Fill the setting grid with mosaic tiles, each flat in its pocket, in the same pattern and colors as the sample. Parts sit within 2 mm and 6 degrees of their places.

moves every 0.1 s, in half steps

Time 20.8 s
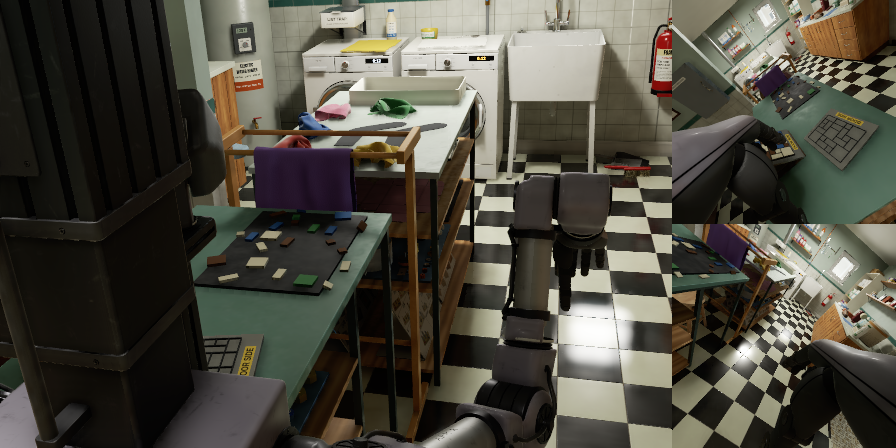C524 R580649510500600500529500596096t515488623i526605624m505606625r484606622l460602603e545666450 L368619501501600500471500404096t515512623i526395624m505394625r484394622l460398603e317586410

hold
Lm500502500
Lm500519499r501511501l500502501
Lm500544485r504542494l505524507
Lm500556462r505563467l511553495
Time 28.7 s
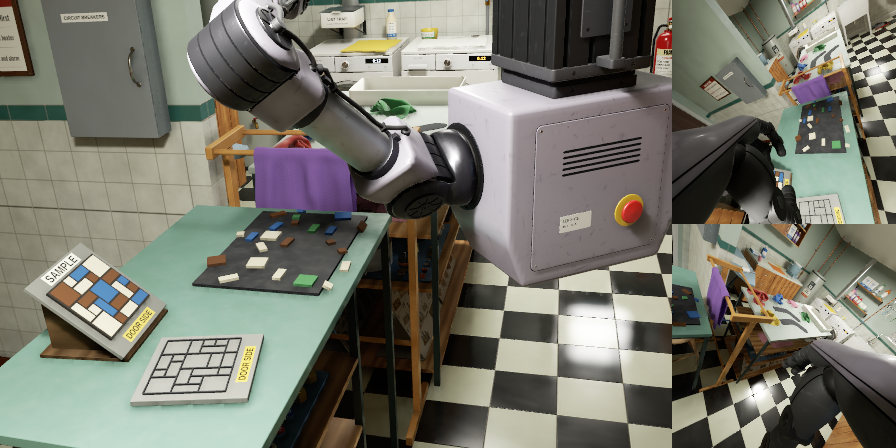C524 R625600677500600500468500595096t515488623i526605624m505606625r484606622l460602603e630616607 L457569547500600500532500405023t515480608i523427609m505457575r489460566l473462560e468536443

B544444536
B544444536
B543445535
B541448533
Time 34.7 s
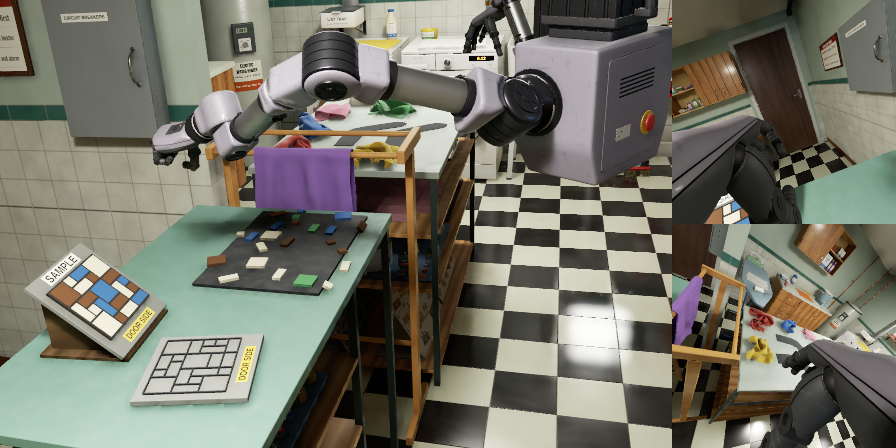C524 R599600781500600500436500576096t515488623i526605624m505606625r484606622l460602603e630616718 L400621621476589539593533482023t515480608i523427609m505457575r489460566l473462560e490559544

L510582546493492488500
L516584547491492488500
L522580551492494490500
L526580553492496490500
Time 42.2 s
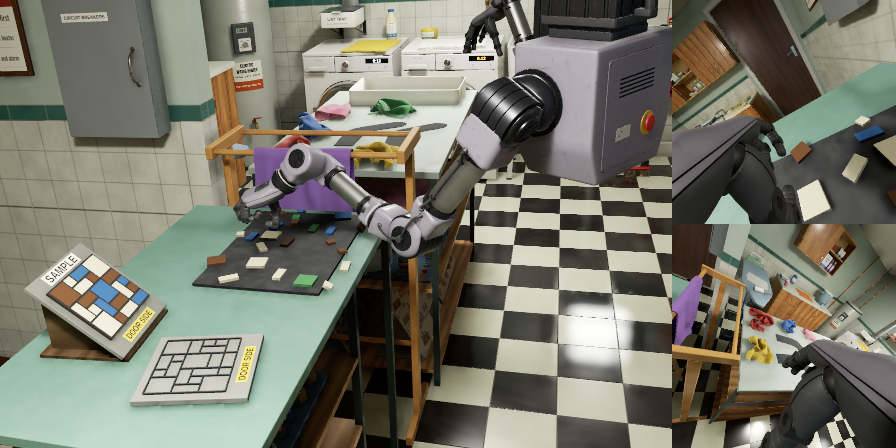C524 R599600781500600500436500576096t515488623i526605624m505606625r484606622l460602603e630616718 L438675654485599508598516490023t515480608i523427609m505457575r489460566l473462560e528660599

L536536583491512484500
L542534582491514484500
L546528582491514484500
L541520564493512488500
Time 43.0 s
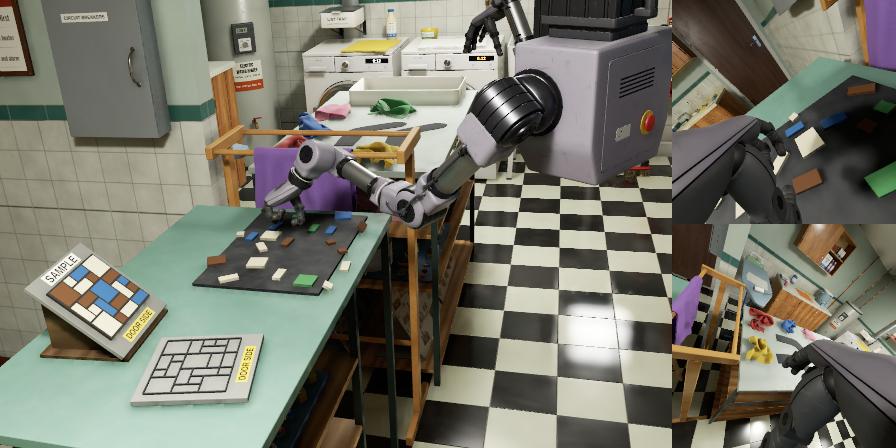C524 R599600781500600500436500576096t515488623i526605624m505606625r484606622l460602603e631616718 L452685678500600500597499476023t515480608i523427609m505457575r489460566l473462560e533652617

hold
hold
hold
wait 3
L500540504500498500500t500496500i500503500
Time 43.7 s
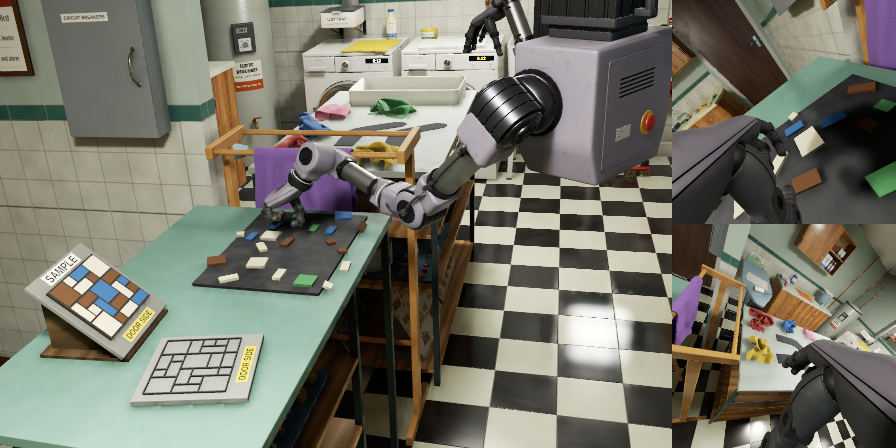C524 R599600781500600500436500576096t515488623i526605624m505606625r484606622l460602603e631616718 L451686678500600500597500476023t515480608i523427609m505457575r489460566l473462560e533652617

L498574506500496502500t500495500i499505500
L500566504t500495500
L498532502i500505500
L498510500502500500500i500505500
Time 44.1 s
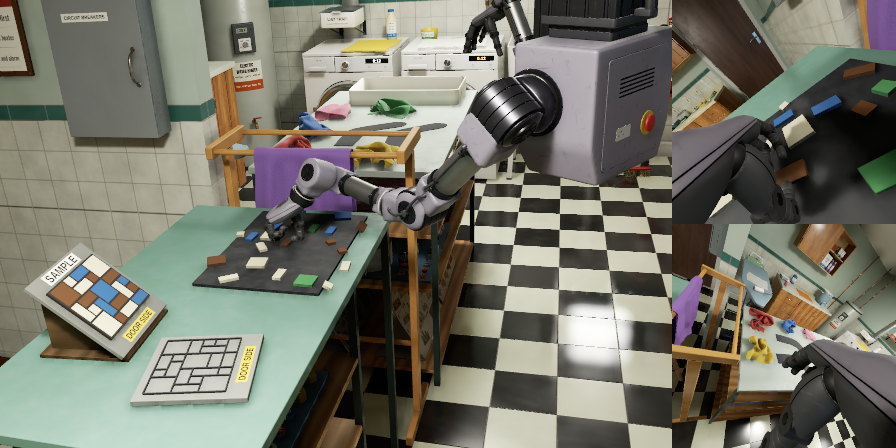C524 R599600781500600500436500576096t515488623i526605624m505606625r484606622l460602603e631616718 L451697678500600500597500478015t515475608i523432609m505457575r489460566l473462560e534652616

L502504500i500505500
Lt500499500i500505500
Lt500497500i500505500
Lt500496500i500505500
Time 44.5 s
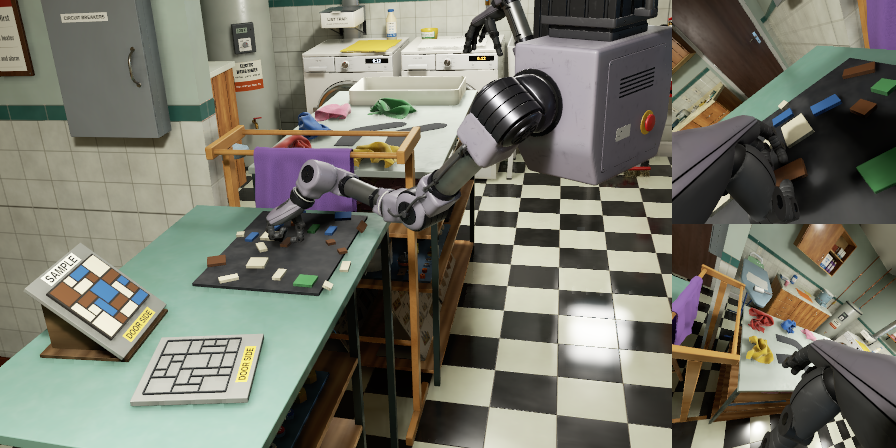C524 R599600781500600500436500576096t515488623i526605624m505606625r484606622l460602603e631616718 L451698678500600500597500478011t516474608i522438609m505457575r489460566l473462560e534653616

Lt500496500i500505500
Lt500501500i500501500
Lt500498499i500502498m500500499r500500499l500500499
Lt501496498i500503497m500500497r500500497l500500497
Li500503498
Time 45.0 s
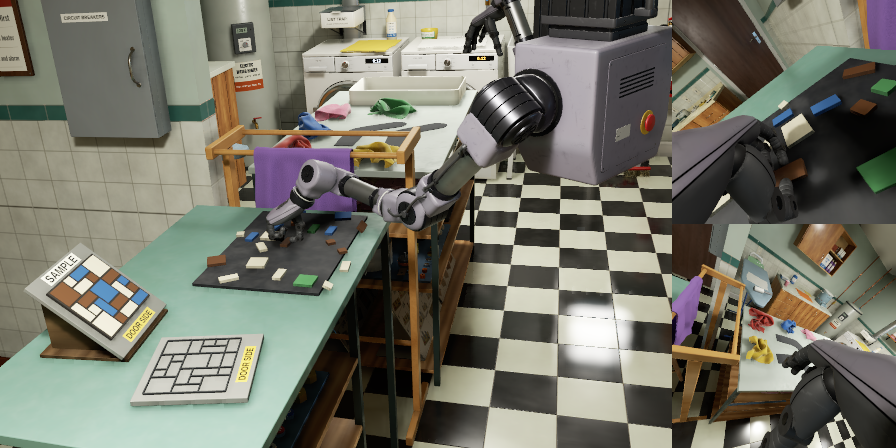C524 R599600781500600500436500576096t515488623i526605624m505606625r484606622l460602603e631616718 L451698679500600501597500478008t515472608i522441609m505457574r489460565l473462559e534653616

Lt501495499i500505499m500500497r500500497
Li500506498m500500497r500500497l500500498
L500500500t501494498m500500497r500500497l500500498
L500492500t501493498i500507497m500500497r500500497l500500498
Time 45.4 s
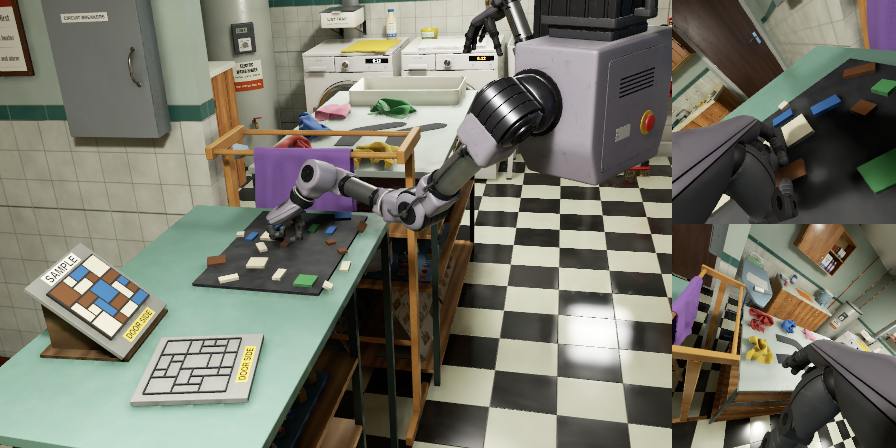C524 R599600781500600500436500576096t515488623i526605624m505606625r484606622l460602603e631616718 L451698679500600501597500478008t515472608i522441610m505457570r489460561l473462556e534652616

L498482496t501492497i499508496m500500497r500500497l500500498
L491468474500498500500
L484460447498496500500m500500497r500499497l500499498
L475464423498494500500
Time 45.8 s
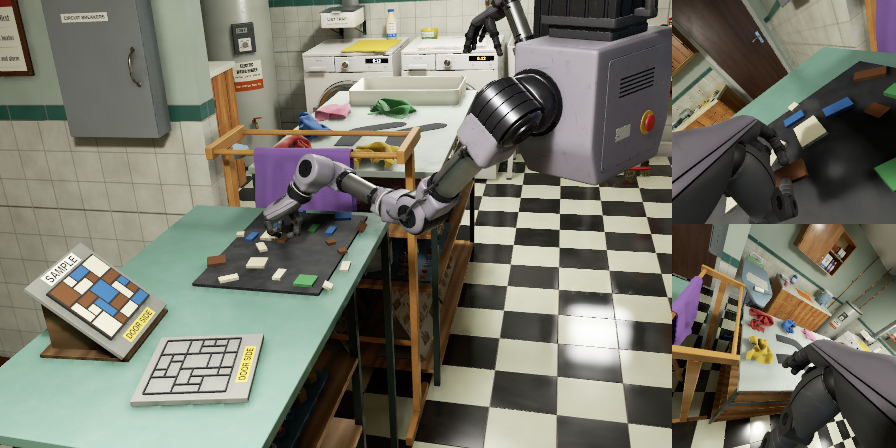C524 R599600781500600500435500576096t515488623i526605624m505606625r484606622l460602603e631616718 L450692673500600500598500479008t515472609i522441610m505457566r488460558l473462554e533654613

L468468405498492500500m500500497l500499498
L468482399498492500500m500499498r500499499
L468494399498492500500
L468500399496492500500m500499499r500498499l500499499
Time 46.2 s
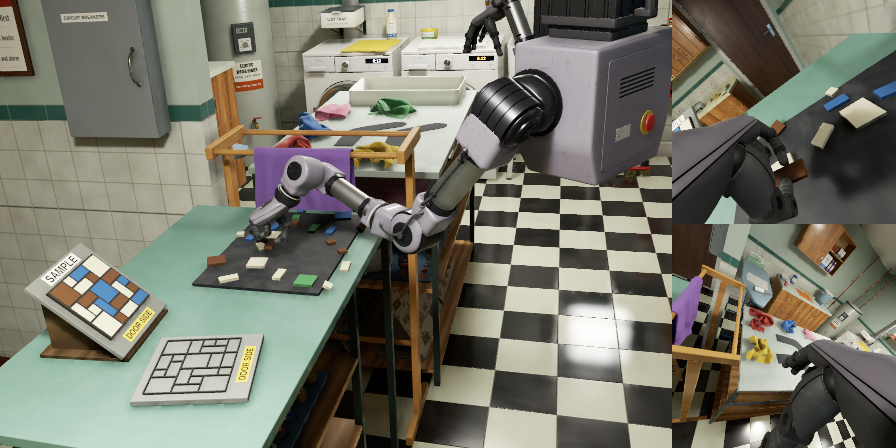C524 R599600781500600500435500576096t515488623i526605624m505606625r484606622l460602603e631616718 L443688652499600499599500485008t515472609i522441610m505456563r488458556l473461552e528660599

L466500397496492500500
L466500397498490500500
L466500397498490500500
L468500397498492500500
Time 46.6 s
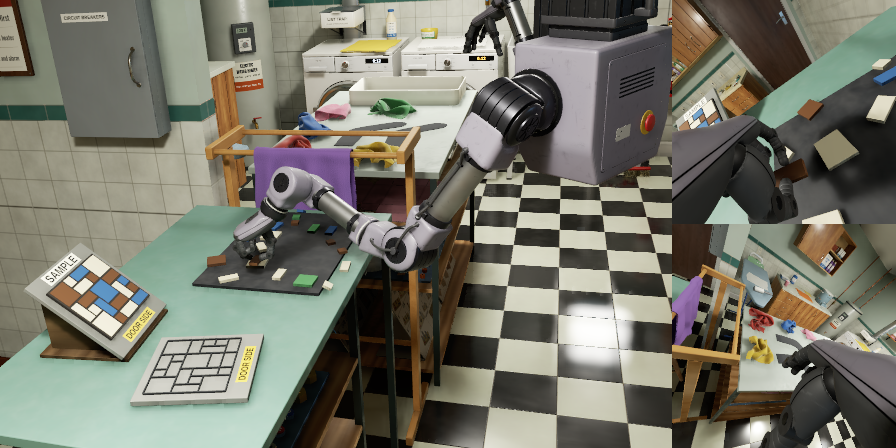C524 R599600781500600500435500576096t515488623i526605624m505606625r484606622l460602603e631616718 L435688630499600497600501491008t515472609i522441610m505455563r488457556l472460551e522662581

L468498397496492500500
L468498401498492500500
L466500401498492500500
L466500397498492500500
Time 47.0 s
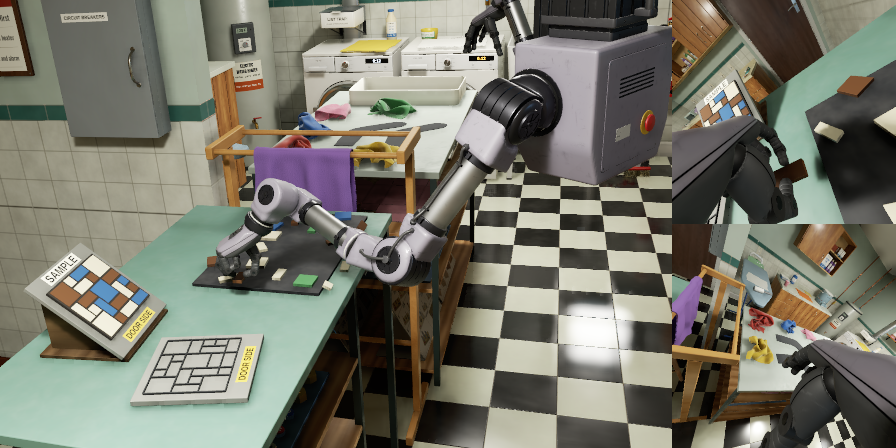C524 R599600781500600500435500576096t515488623i526605624m505606625r484606622l460602603e631616718 L428688608499600495600501497008t515472609i522441610m505455563r488457556l472460551e516659561

L466500397498492500500
L466498397498492500500
L468500399498492500500
L468500401498492502500
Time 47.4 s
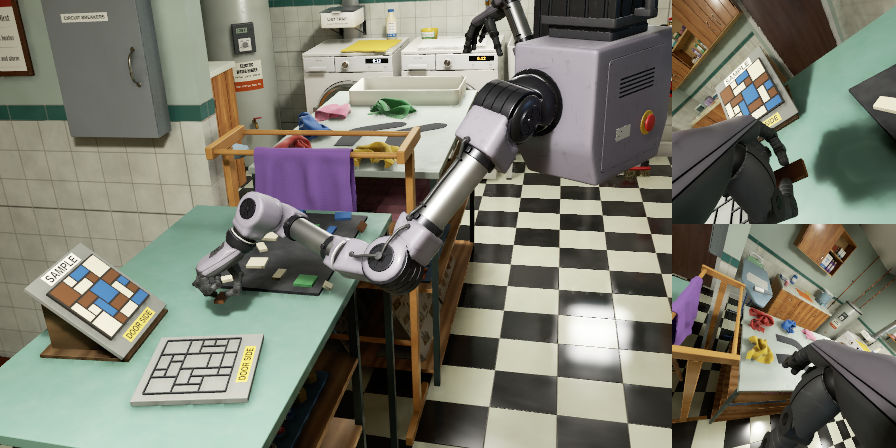C524 R599600781500600500435500576096t515488623i526605624m505606625r484606622l460602603e631616718 L421688586500600494600500503008t515472609i522441610m505455563r488457556l472460551e511650541

L468500399498492502500
L466508399498492500500
L468514405498492500500
L475518421498492500500
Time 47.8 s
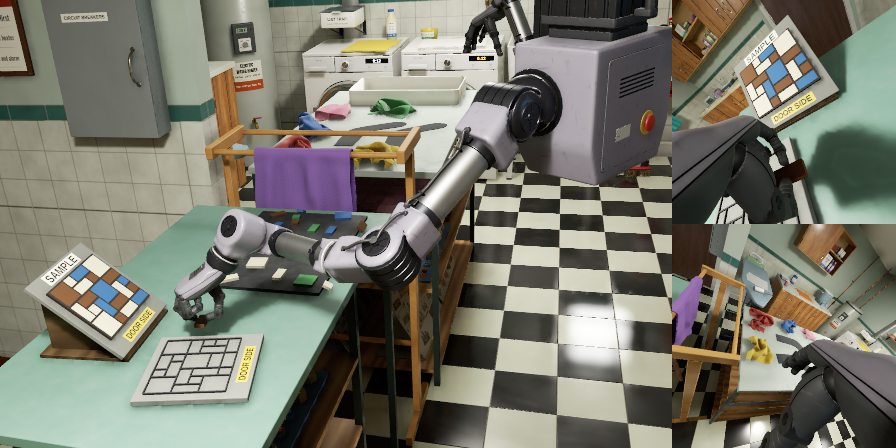C524 R599600781500600500436500576096t515488623i526605624m505606625r484606622l460602603e631616718 L413690565500600493600501509008t515472609i522441610m505455563r488457556l472460551e509639527

L484516445
L493514474
L498510492
hold
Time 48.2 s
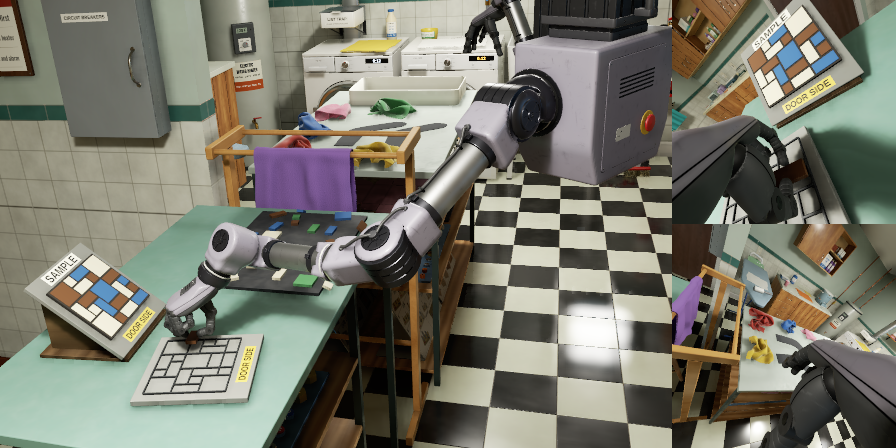C524 R599600781500600500436500576096t515488623i526605624m505606625r484606622l460602603e631616718 L411692557500600492599501511008t515472609i522441610m505455563r488457556l472460551e509637525

L500502502
hold
hold
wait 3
L502508494498498500500
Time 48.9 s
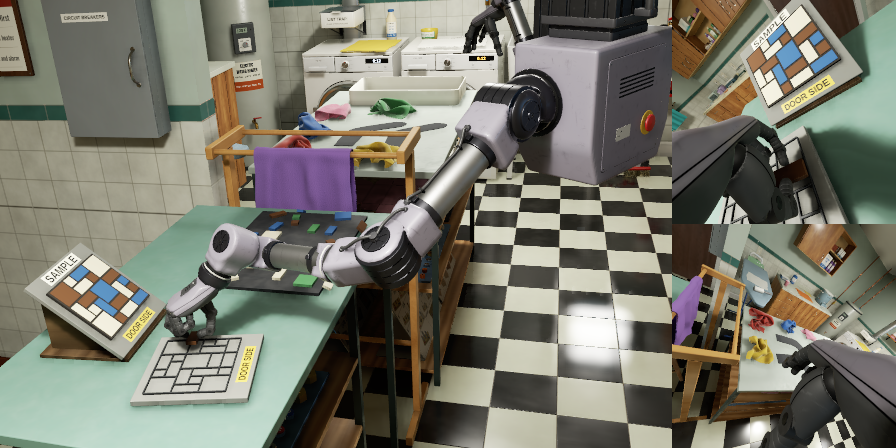C524 R599600781500600500436500576096t515488623i526605624m505606625r484606622l460602603e631616718 L411693557500600492599501511008t515472609i522441610m505455563r488457556l472460551e509637525

L503514488
L502514492498500500500
L500510498
L500506504
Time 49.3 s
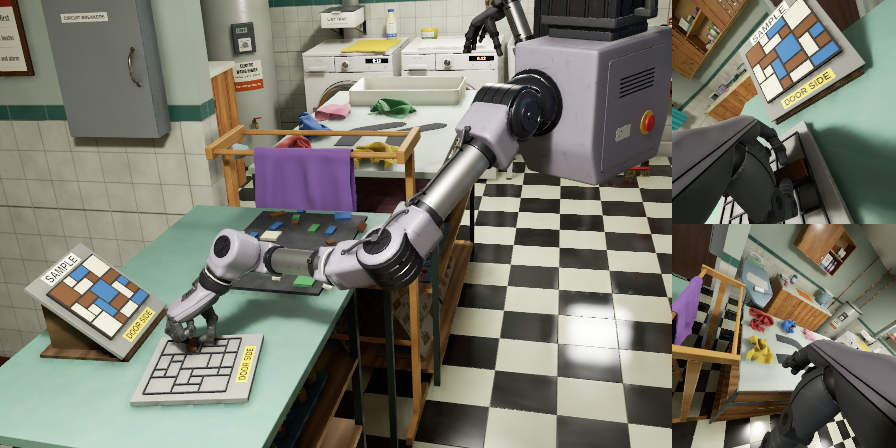C524 R599600781500600500435500576096t515488623i526605624m505606625r484606622l460602603e631616718 L411695555500600491599502512008t515472609i522441610m505455563r488457556l472460551e509639526

L500504504
hold
hold
Lt501494498i499506497
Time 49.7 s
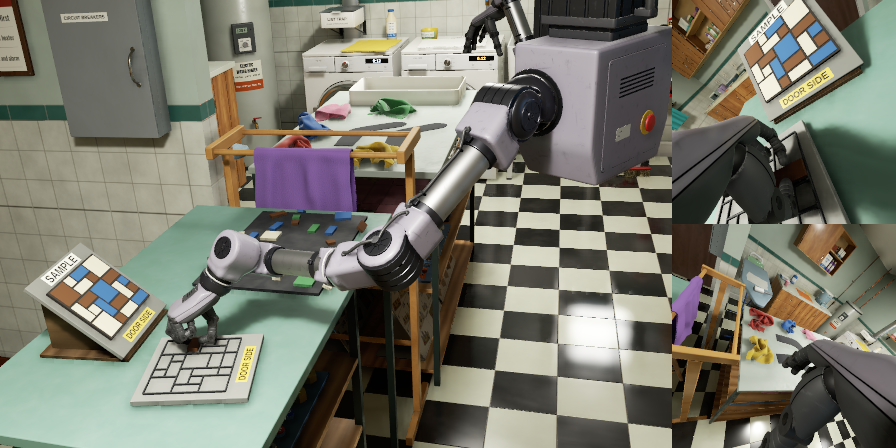C524 R599600781500600500435500576096t515488623i526605624m505606625r484606622l460602603e631616718 L411696556500600491599501512008t515472609i522441610m505455563r488457556l472460551e510639526

L500500502498500500500t500498499i500502499
Lt500501500i500499500
L500498500
L500490500t500502500i500498500
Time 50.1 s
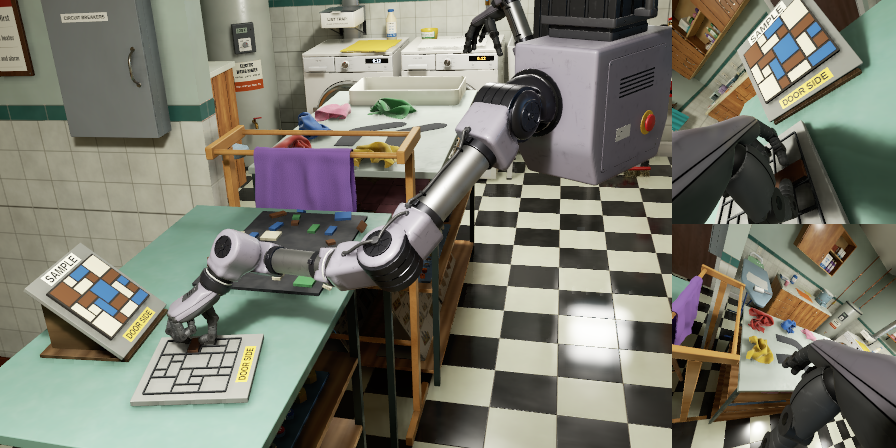C524 R599600781500600500436500576096t515488623i526605624m505606625r484606622l460602603e631616718 L411695556500599490599502512009t515472609i522441610m505455563r488457556l472460551e510640527

L502480504t500503500i500495500m500501503r500501503l500501502
L513474523502506500500t501505500i501492500m500501507r500503506l500501504
L528474547502514500500t501507500i501490500m500502507r500503506l500501504
L541476568502520498500t500507500i501491500m500500506r500502506l500501505
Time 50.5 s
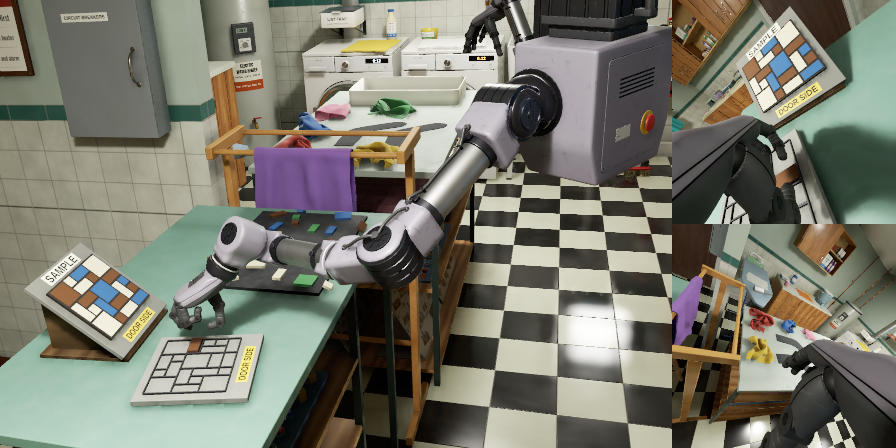C524 R599600781500600500435500576096t515488623i526605624m505606625r484606622l460602603e631616718 L415690563499600490600502505019t516478609i523432610m505457570r489460561l473461555e509636523

L548480584502524498500t500504500m500500505r500500505l500501504
L552490590502526498500t500501500l500501504
L552498590502526498500t500499500r500500502
L552500592502526498500
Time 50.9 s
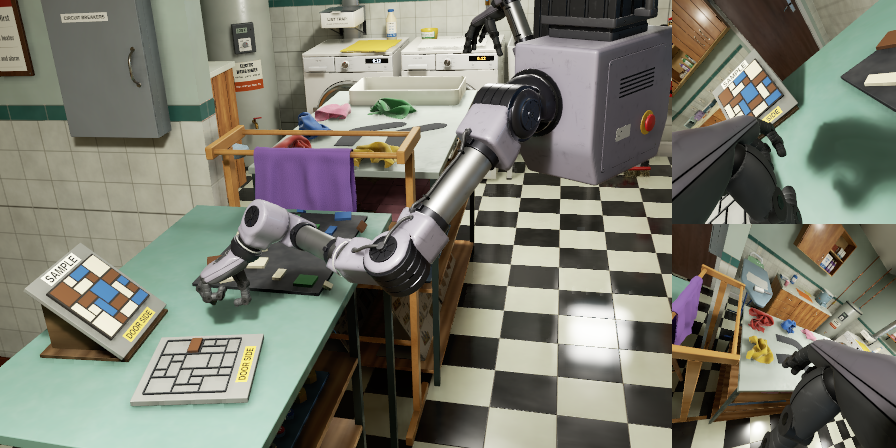C524 R599600781500600500436500576096t515488623i526605624m505606625r484606622l460602603e631616718 L426688582498600492599501486023t515481609i523428610m505457574r489460566l473463559e512642526

L552500592502526498500
L552500590502526498500
L552500590504526498500
L550500588502526498500
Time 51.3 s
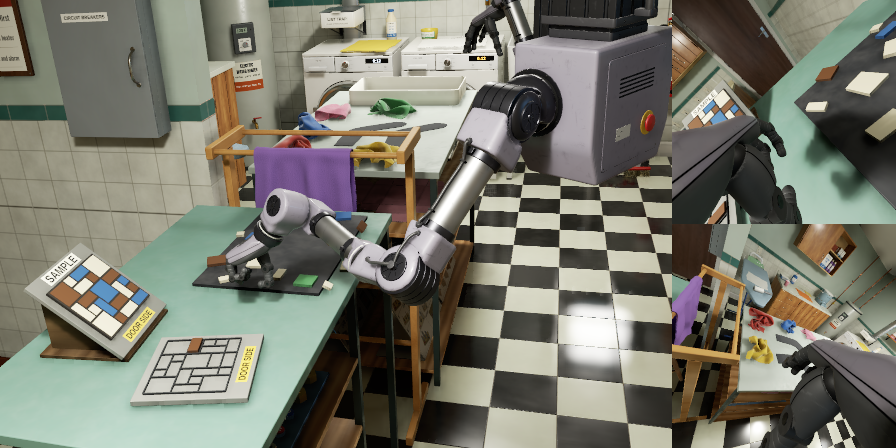C524 R599600781500600500436500576096t515488623i526605624m505606625r484606622l460602603e631616718 L438688602498600494594500467023t515480609i523428610m505457574r489460566l473462560e518654537

L550502590502526498500
L552502592502526498500
L552500590502526498500
L552500590502526498500
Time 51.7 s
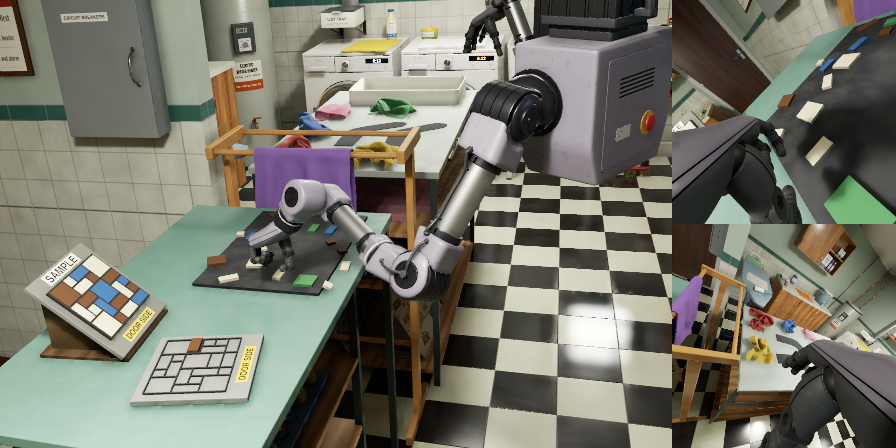C524 R599600781500600500436500576096t515488623i526605624m505606625r484606622l460602603e630616718 L449688622498600496586500449023t515480609i523428610m505457574r489460566l473462560e525664554

L550500590502526498500
L550500590502526498500
L550502590502526498500
L552502592502526498500
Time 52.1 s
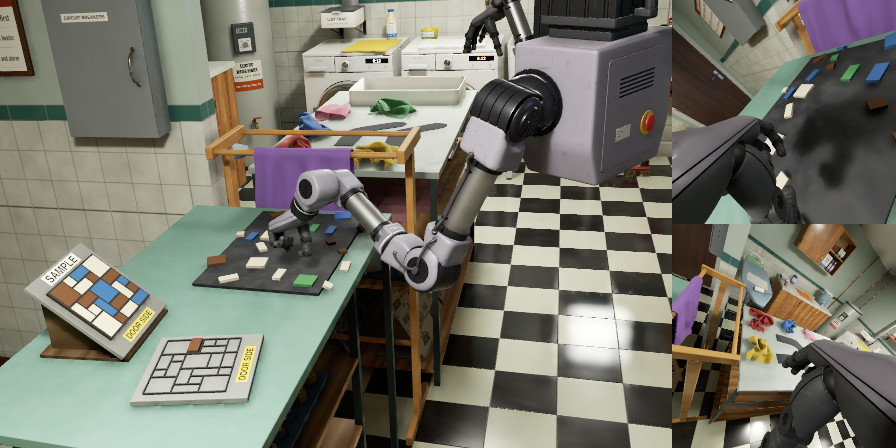C524 R599600781500600500436500576096t515488623i526605624m505606625r484606622l460602603e630616718 L460688641498600497574499433023t515480609i523428610m505457574r489460566l473462560e533669573

L552500592502526498500
L552500590502526498500
L552502590502526498500
L552510592502526498500
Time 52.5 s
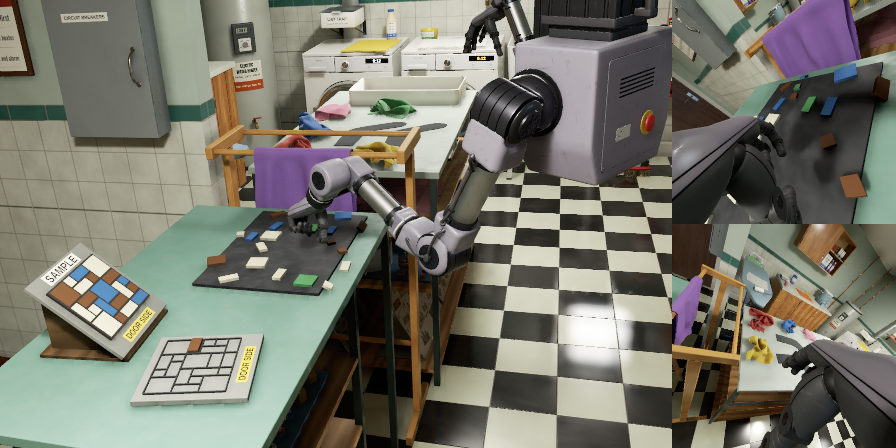C524 R599600781500600500436500576096t515488623i526605624m505606625r484606622l460602603e630616718 L472688661499600499560499420023t515480609i523428610m505457574r489460566l473462560e542669591

L548518588502524500500
L539520570502520500500
L526518547502514500500
L513516523
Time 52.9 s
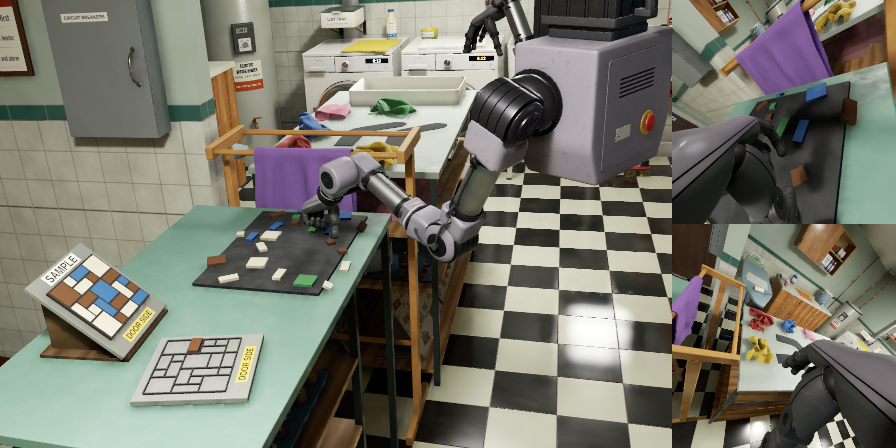C524 R599600781500600500436500576096t515488623i526605624m505606625r484606622l460602603e631616718 L479692675499600500549500413023t515480609i523428610m505457574r489460566l473462560e548666602

L504512508
hold
L500502498
hold
hold
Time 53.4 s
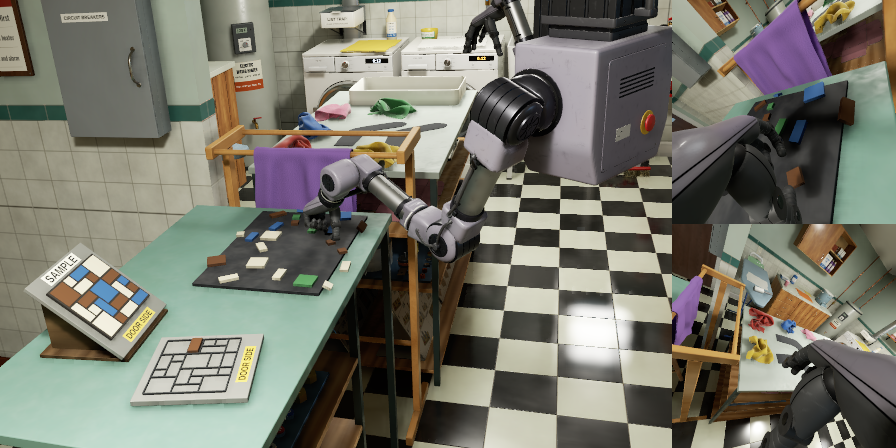C524 R599600781500600500435500576096t515488623i526605624m505606625r484606622l460602603e631616718 L479693675499600500549500413023t515480609i523428610m505457574r489460566l473462560e548666602

hold
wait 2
L500512502t500496500i500504500
L498522502t500495500i500505500
L500522502i500505500
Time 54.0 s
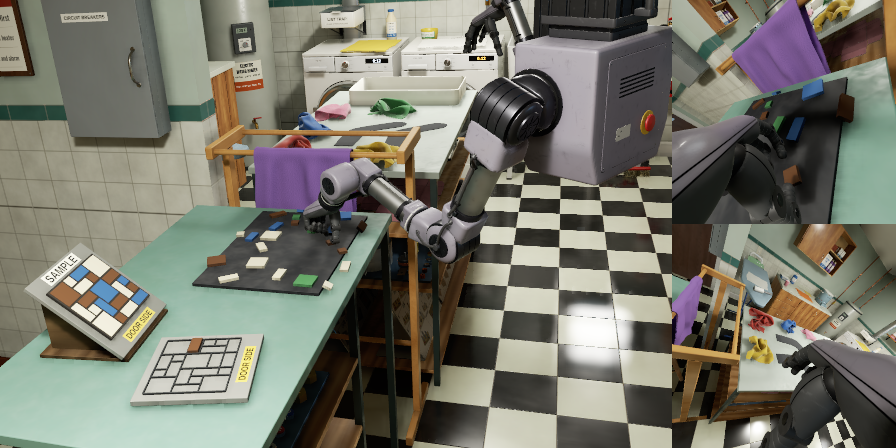C524 R599600781500600500436500576096t515488623i526605624m505606625r484606622l460602603e631616718 L479696675500600500549500413017t515477609i523431610m505457574r489460566l473462560e548666602

L500518500t500497500i500505500
L500510500i500505500
Li500505500
Lt500498500i500505500
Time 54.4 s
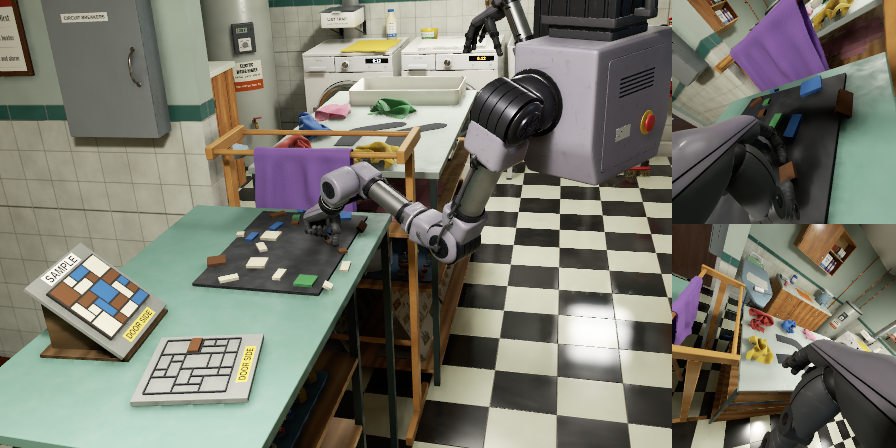C524 R599600781500600500436500576096t515488623i526605624m505606625r484606622l460602603e631616718 L479698675499600500549500413012t516474609i522437610m505457574r489460566l473462560e549667602

Lt500497500i500505500
Lt500496500i500505500
Lt500500499i500501499
Lt500498498i500502498l500500499
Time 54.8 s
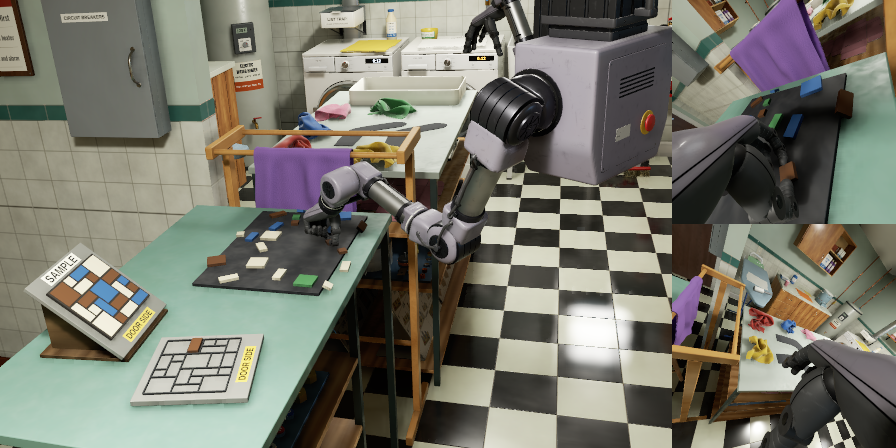C524 R599600781500600500436500576096t515488623i526605624m505606625r484606622l460602603e631616718 L479698675499600500549500413010t515473609i522440610m505457574r489460566l473462560e549667602

Lt501495498i500505497m500500497r500500497l500500498
Lt501493498i500506497l500500497
Lm500500497r500500497
Lt501493498i500507497m500500497r500500497l500500498
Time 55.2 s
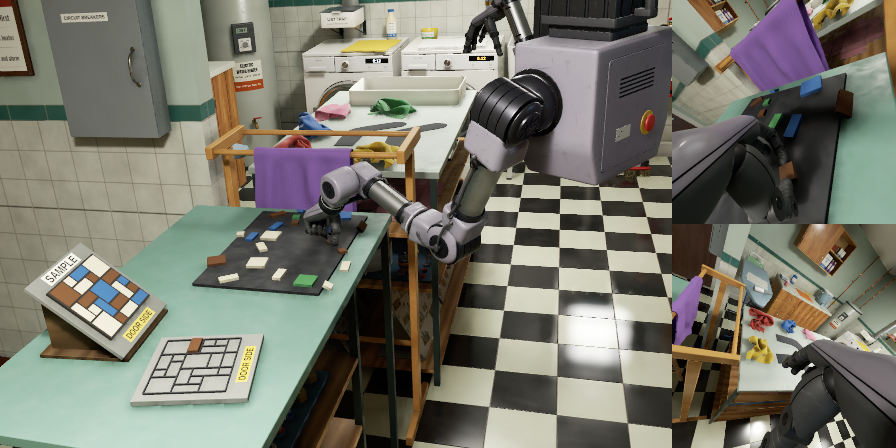C524 R599600781500600500436500576096t515488623i526605624m505606625r484606622l460602603e631616718 L479698675499600500549500413008t515472608i522441609m505457571r489460563l473462557e549667602

Lm500500497l500500498
L500498500t501493498m500500497r500500497l500500498
L500490500m500500497r500500497l500500498
L498480496500502498500
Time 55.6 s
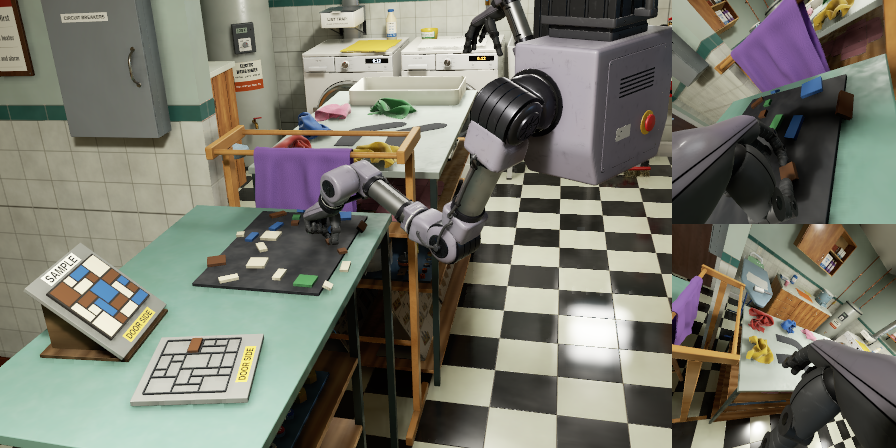C524 R599600781500600500436500576096t515488623i526605624m505606625r484606622l460602603e631616718 L479697675500600500549500413008t515472609i522441610m505457567r489460559l473462554e549667602

L489470476m500500497r500499497l500499498
L476462451500504500500
L465464425500508500500
L456470412500510500500m500499498r500499499l500499498
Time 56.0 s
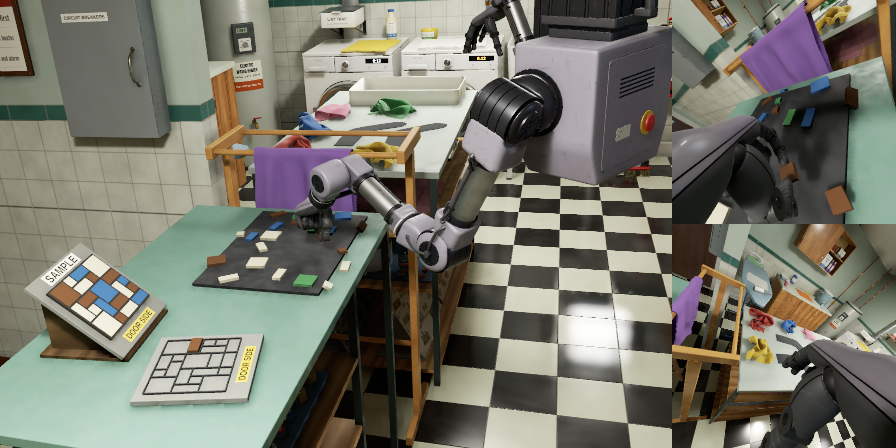C524 R599600781500600500435500576096t515488623i526605624m505606625r484606622l460602603e631616718 L473689663500600500545501411008t515472609i522441610m505457564r488459557l473462553e542668594

L454482404500510500500
L456494404500508498500
L456500404498508498500
L454500404500510498500
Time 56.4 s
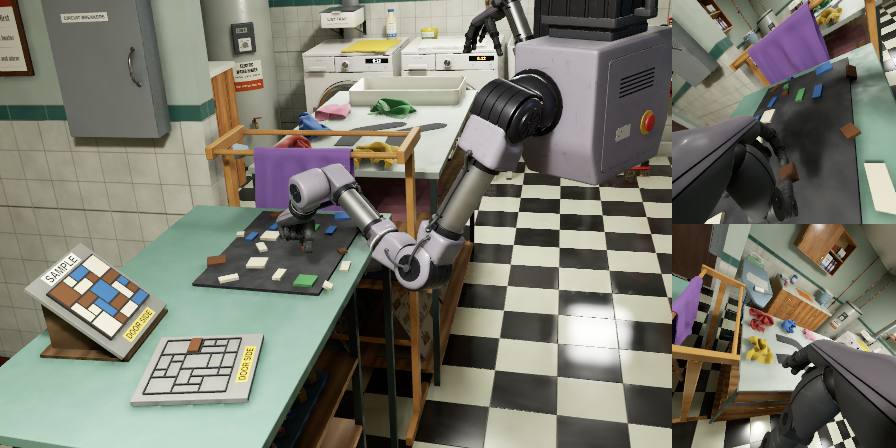C524 R599600781500600500435500576096t515488623i526605624m505606625r484606622l460602603e631616718 L464688643500600500539500408008t515472609i522441610m505456563r488458556l472461551e528667571

L452500402500510500500
L454500404500510500500
L456500406500510498500
L454500406500508498500
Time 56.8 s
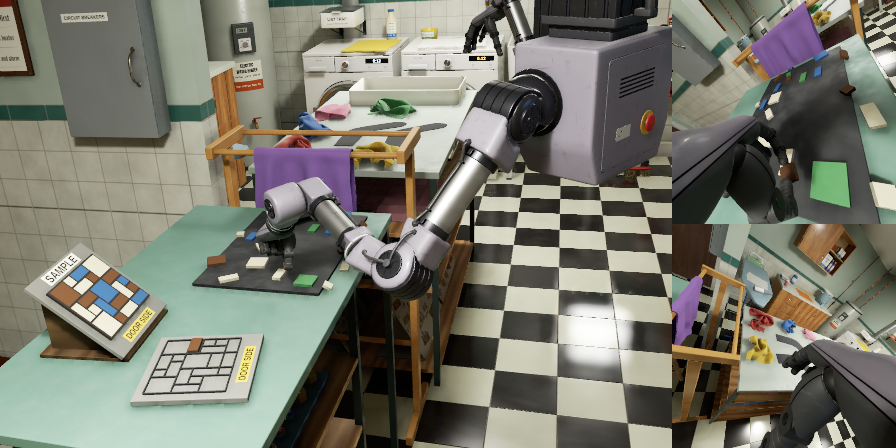C524 R599600781500600500435500576096t515488623i526605624m505606625r484606622l460602603e631616718 L454688622500600499532499405008t515472609i522441610m505456563r488458556l472461551e516655544

L454500406502508500500
L456500406502510500500
L454500402500510500500
L454500402500510498500
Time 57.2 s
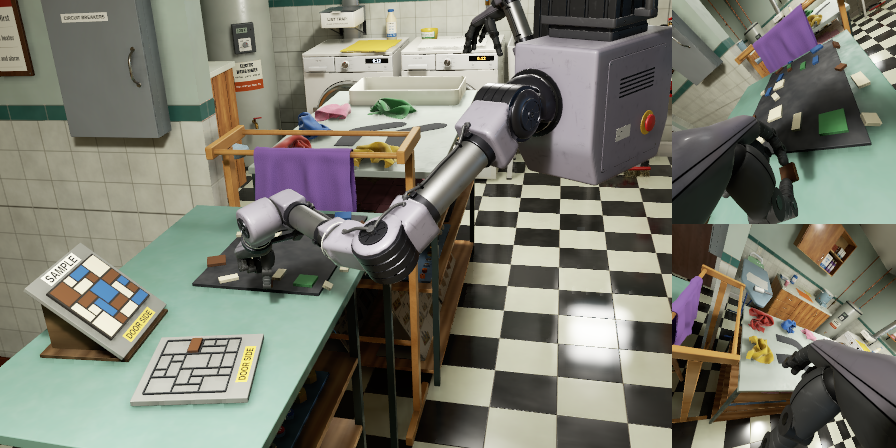C524 R599600781500600500435500576096t515488623i526605624m505606625r484606622l460602603e631616718 L445688603500600500526500403008t515472609i522441610m505456563r488458556l472461551e507634523

L456500406500510498500
L452498404500508500500
L454500406500508500500
L456502406500508500500
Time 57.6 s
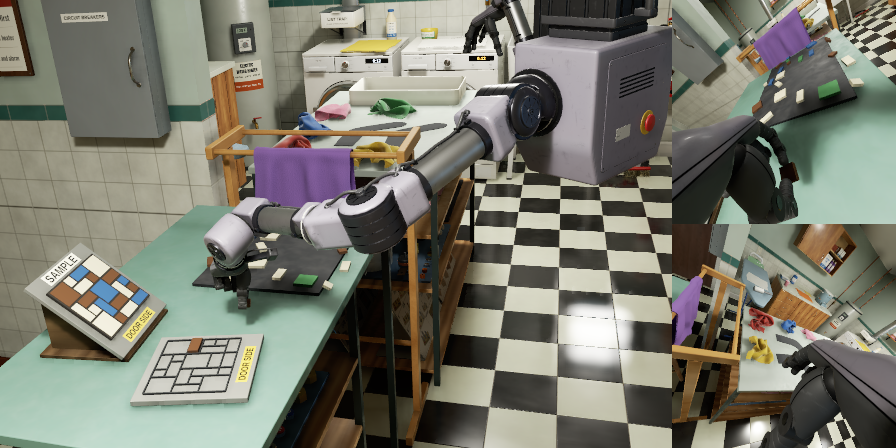C524 R599600781500600500436500576096t515488623i526605624m505606625r484606622l460602603e631616718 L433688580500600500519500402008t515472609i522441610m505456563r488458556l472461551e503617517

L454510404500510498500
L454516406500510498500
L467520427500506500500
L478520451498504500500
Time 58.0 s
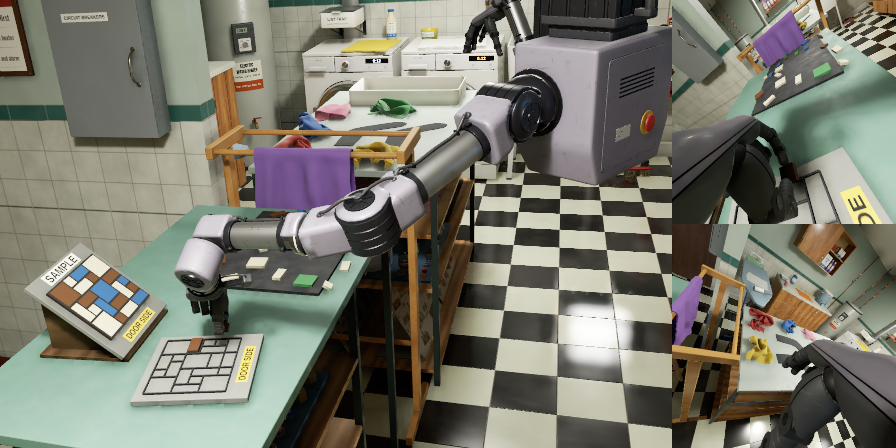C524 R599600781500600500436500576096t515488623i526605624m505606625r484606622l460602603e631616718 L425691562500600501514501401008t515472609i522441610m505456563r488458556l472461551e501620521

L491518474
L498514494
L500508498
hold
